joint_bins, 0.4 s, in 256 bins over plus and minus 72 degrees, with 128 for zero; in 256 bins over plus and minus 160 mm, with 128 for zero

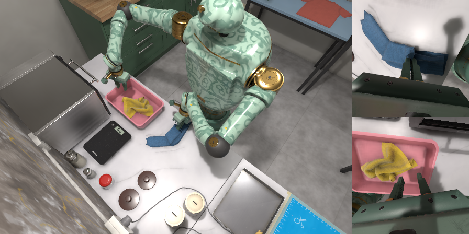R joints 102 71 -106 115 111 -92 48, 433 -354 137, 2 -1 -100, 42 -91 2, 35. L joints 81 10 -113 121 78 -108 65, 333 13 36, 33 1 -95, -95 -1 -33, 4. Torso joints 284. Base. Camera 683 367 1026, -33 -36 -87, -74 68 0

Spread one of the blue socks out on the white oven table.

128 128 128 128 128 128 128 80 128 127 128 129 128 127 130 30 128 128 128 128
